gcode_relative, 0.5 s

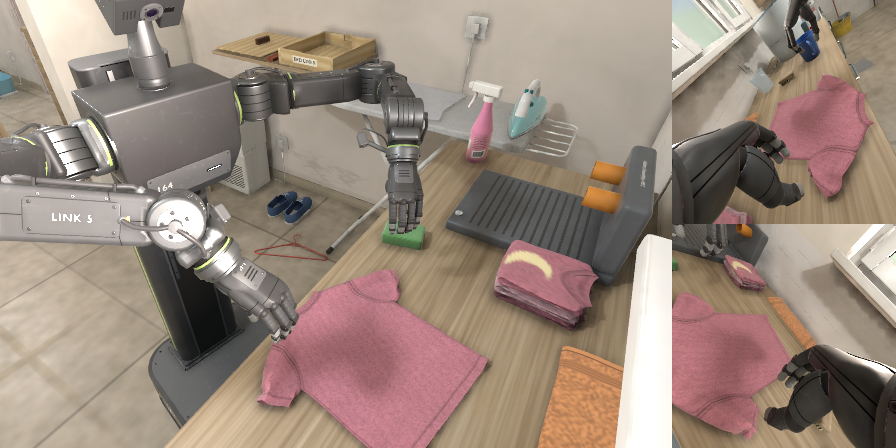R 544 -110 163, 0 0 -100, 87 50 0, 35, tips 13 16 104, 18 63 105, 3 64 105, -11 64 102, -23 66 92. L 514 215 153, 0 0 -100, -71 71 0, 35, tips 13 -16 104, 18 -63 105, 3 -63 105, -11 -64 103, -23 -65 92. Base. Camera 893 -312 647, -56 55 -62, 70 72 0

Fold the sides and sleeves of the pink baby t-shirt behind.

T1 G91 G1 X-1.7 Y-1.0 Z0.7 A0.1 B-0.1 C0.1 S34.8
T2 G91 G1 X-1.7 Y-1.0 Z1.0 A0.1 B-0.1 C0.0 S35.1
M100 (base) 38.5 12.0 0.1
